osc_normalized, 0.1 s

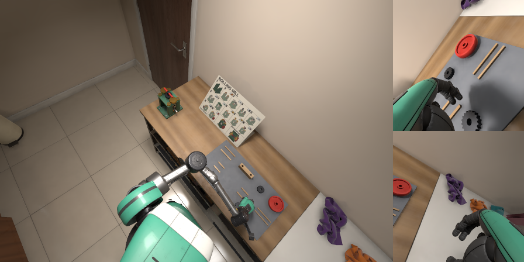R 373 -427 253, 0 0 -100, 97 -26 0, 35, tips 15 22 124, 24 71 126, 7 72 125, -10 40 66, -21 39 60. L 434 -115 64, 3 18 -98, -98 18 0, 60, tips 15 -9 124, 24 -84 125, 6 -84 125, -10 -40 66, -21 -39 60. Base. Camera 98 27 1187, 34 32 -88, 77 -63 7

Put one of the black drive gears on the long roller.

[0.000, 0.000, 0.000, 0.000, 0.000, 0.000, 0.28, 0.000, 0.000, 0.000, 0.000, 0.000, 0.000, 0.000, 0.000, 0.000, 0.000, 0.000, 0.000, 0.000, 0.000, 0.000, -0.004, 0.016, -0.053, 0.000, 0.000, 0.000, -0.26, 0.000, 0.000, 0.000, 0.000, 0.000, 0.000, 0.000, 0.000, 0.000, 0.000, 0.000, 0.000, 0.000, 0.000, 0.000, 0.000, 0.000, 0.000]
